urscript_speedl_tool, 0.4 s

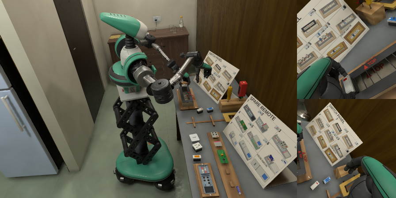R 277 676 1181, 1 100 0, 77 -1 63, 66, tips 16 6 125, 23 87 126, 6 87 126, -10 40 66, -21 39 60. L 207 900 1491, -2 100 -1, -100 -2 -1, 25, tips 14 -19 124, 14 -73 125, 7 -45 63, -10 -43 56, -22 -42 51. Base. Camera 993, -6 56 83, 99 10 0

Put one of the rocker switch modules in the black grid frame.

speedl(in_tool([0.000, 0.000, 0.000, 0.00, 0.00, 0.00]), a=5) # right
rq_move(79) # right
set_thumb([0.000, 0.000, 0.000]) # right
set_index([0.000, 0.000, 0.000]) # right
set_middle([0.000, 0.000, 0.000]) # right
set_ring([0.000, 0.000, 0.000]) # right
set_little([0.000, 0.000, 0.000]) # right
speedl(in_tool([-0.001, 0.001, 0.035, 0.00, 0.00, 0.00]), a=5) # left
rq_move(230) # left
set_thumb([0.000, 0.000, 0.000]) # left
set_index([0.000, 0.000, 0.000]) # left
set_middle([0.000, 0.000, 0.000]) # left
set_ring([0.000, 0.000, 0.000]) # left
set_little([0.000, 0.000, 0.000]) # left
set_base([0.000, 0.000, 0.000])
